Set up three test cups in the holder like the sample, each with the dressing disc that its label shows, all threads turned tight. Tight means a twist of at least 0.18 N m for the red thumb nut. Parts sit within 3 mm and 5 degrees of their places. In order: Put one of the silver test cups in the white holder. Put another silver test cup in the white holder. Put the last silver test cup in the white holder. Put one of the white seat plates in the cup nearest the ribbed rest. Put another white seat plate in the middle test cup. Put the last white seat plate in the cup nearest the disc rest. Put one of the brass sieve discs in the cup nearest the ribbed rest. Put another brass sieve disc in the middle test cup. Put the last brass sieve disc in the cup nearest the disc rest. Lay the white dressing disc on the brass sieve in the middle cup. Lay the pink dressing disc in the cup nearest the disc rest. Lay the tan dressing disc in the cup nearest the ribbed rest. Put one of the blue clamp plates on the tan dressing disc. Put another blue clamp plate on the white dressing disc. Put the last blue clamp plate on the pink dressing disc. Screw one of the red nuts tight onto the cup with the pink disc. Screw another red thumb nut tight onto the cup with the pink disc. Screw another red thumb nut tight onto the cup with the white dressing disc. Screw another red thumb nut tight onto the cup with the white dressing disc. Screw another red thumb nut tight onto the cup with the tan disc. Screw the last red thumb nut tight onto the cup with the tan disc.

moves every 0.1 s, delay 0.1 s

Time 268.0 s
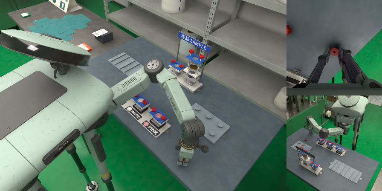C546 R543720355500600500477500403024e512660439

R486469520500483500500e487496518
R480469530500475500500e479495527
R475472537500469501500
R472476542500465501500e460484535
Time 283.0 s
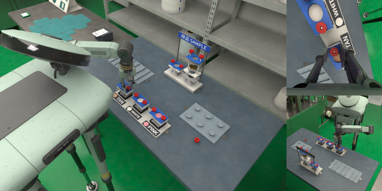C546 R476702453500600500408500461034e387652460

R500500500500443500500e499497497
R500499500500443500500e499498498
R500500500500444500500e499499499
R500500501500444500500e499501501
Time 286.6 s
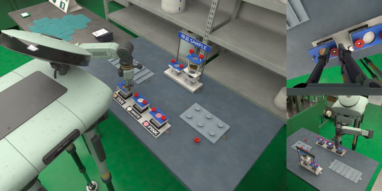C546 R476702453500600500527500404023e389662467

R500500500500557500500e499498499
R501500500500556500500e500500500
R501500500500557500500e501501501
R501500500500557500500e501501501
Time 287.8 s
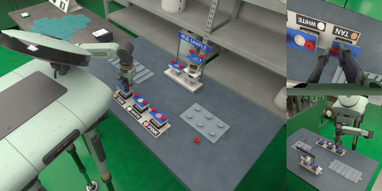C546 R476702453500600500422500562023e390662467

R500500500500557500500e508521513
R500500500500552500500
R500500500500533500500
R500500500500513500500
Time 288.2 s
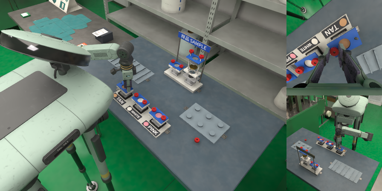C546 R476702453500600500491500600023e392669471

hold
hold
R500500500500478500510e493485492
R501500500500457500500
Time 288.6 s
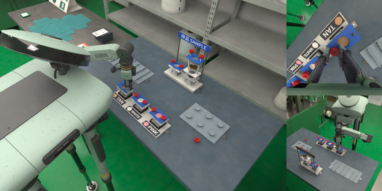C546 R476702453500600500503500600023e394672473

R500500500500448500500e486466479
R500500500500447500500
R500500500500446500500e489465476
R500500500500448499500e493476482
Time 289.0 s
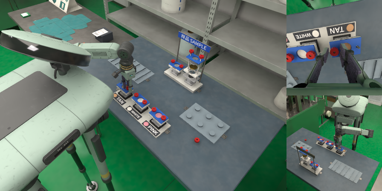C546 R476702453499600500438499578034e389659465

R500500500500447499500e497493494
R500500500500448500500e499500500
R500500500500447500500e500500500
R500500500500447500500e500501500
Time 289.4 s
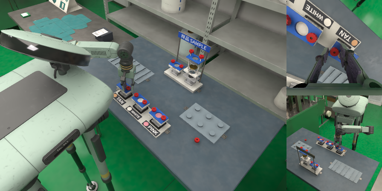C546 R476702453500600500401500513033e387653461

R500500500500448499500e500503501
R500500501500447500500e499499499
R500500500500447500500e499496497
R500500500500447500500e500499499
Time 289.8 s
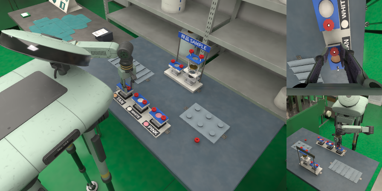C546 R476702453500600500420500440033e387653461

R500500500500447500500e499501501
R500500501500448500500e500504503
R500500500500447500500e500502501
R500500500500451500500e500501500
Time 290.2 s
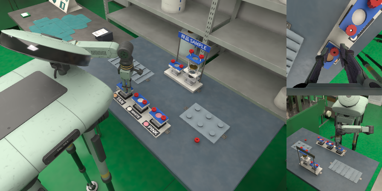C546 R476702453500600500486500401033e387653461

R500500500500469500500
R500500500
hold
R500500500500500500483
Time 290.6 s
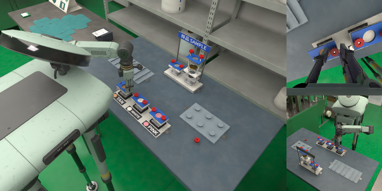C546 R476702453500600500532500405033e387652460

hold
hold
hold
hold
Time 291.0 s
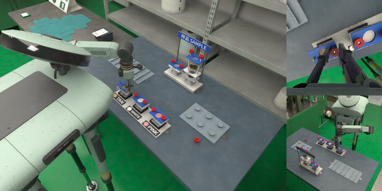C546 R476702453500600500533500405025e387652460

hold
hold
R500500500500500500490
R500500500500503500500
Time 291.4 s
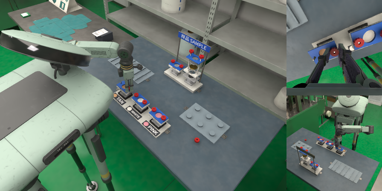C546 R476702453500600500533500405024e387652460

R500500500500520500500
R500500500500538500500
R500500500500548500500
R500500500500549500500e505517512
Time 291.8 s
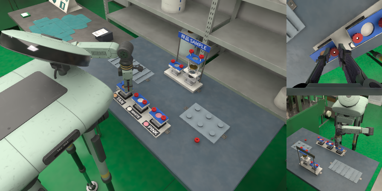C546 R476702453500600500505500400023e388657464

R500500500500549500500e502504503
R500500500500548500500e500500500
R500500500500548500500e500500500
R500500500500549500500e499497498
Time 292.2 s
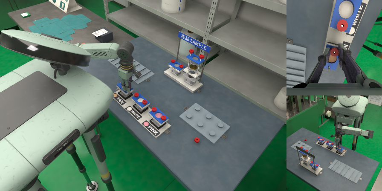C546 R476702453500600500438500421023e389662467

R500500500500549500500e500496498
R500500500500548500500e501502502
R500500500500549500500e501501501
R500500500500549500500e500499499
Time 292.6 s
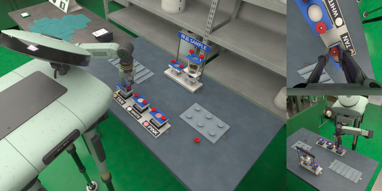C546 R476702453500600500402500481023e389662467

R500500500500546500500e500501500
R500500500500543500500e499499499
R500500500500537500500e501501501
R501500500500529500500e500501501
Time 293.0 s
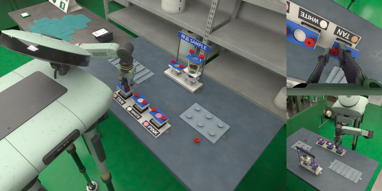C546 R476702453500600500412500547023e389662467

R501500500500525500500e499497499
R501500500500521500500
R500500500500519499500e501507503
R500500500500517499500e499501499
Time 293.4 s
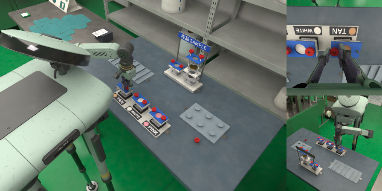C546 R476702453499600500435500576023e390662467

R500500500500510500500
R501500500500504500500
hold
hold
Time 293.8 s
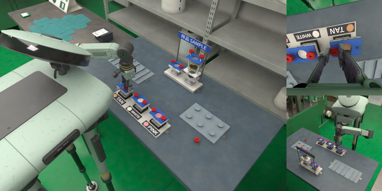C546 R476702453500600500447500585023e389662467

R500500500500501500513
hold
hold
hold
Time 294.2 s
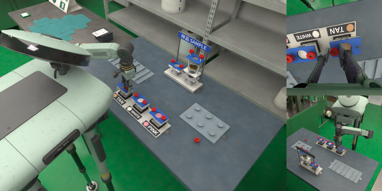C546 R476702453500600500447500585031e390662467

hold
hold
R501497500
R501490499
R506481495500495500505
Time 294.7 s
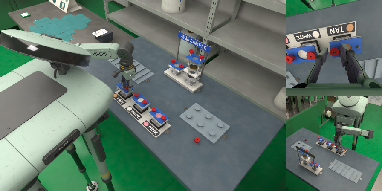C546 R476702453500600500448500585037e390662467

R515472488500487500500
R526471479500479500500
R535475472500471500500e537460499
R540483468500467500500e547473508
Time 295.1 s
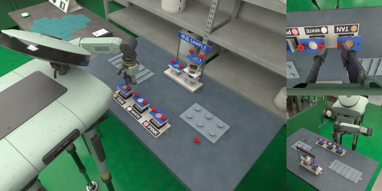C546 R482691448500600500433500575042e396650466

R542488466500464499500e554482512
R543493466500464499500e556485510
R543497465500463499500e558487506
R544500464500463499500e560490503
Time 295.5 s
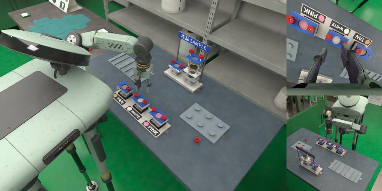C546 R500685434500600500406500533042e418640469

R544502465500463499500e560493500
R543503465499463499500e560497498
R543506465499463499500e560502495
R544508465500463499500e560505492
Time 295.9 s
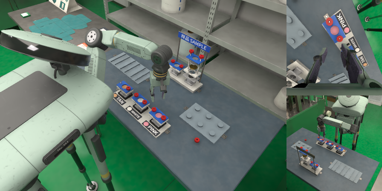C546 R518686419499600500402499479042e444636469

R543510466500464499500e559508490
R542511467500464499500e558513488
R542514467500464499500e558519486
R542517467500465499500e556524484
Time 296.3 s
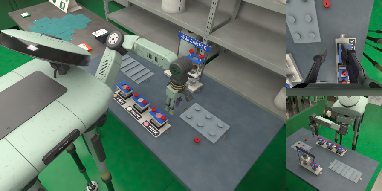C546 R537689404499600500427500432042e470639464

R542520467500465499500e556529482
R540523469500467499500e552535481
R538528470500468499500e545531478
R533532474500472499500e534521478
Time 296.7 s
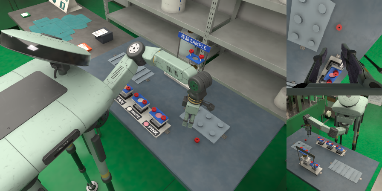C546 R554696390499600500469500405042e494650456

R525532481500479499500
R516528489500487499500
R508522495500493499500
R503513499
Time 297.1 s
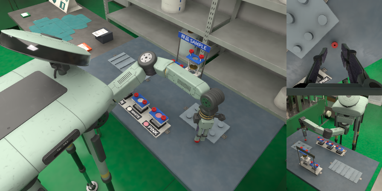C546 R565709381499600501501501400042e505656448

hold
hold
hold
R498505501
